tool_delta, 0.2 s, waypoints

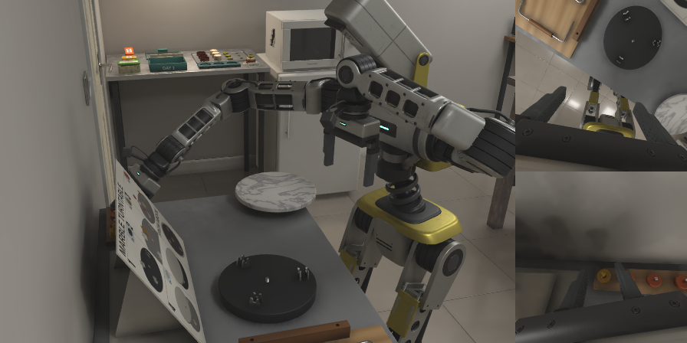R -369 693 1242, -65 67 -37, -49 0 87, 44. L 191 466 1007, 0 100 0, -56 0 83, 110. Base. Camera 788, 0 42 91, 100 0 0

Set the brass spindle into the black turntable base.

R501500501500500500500 L500500500 B500500500
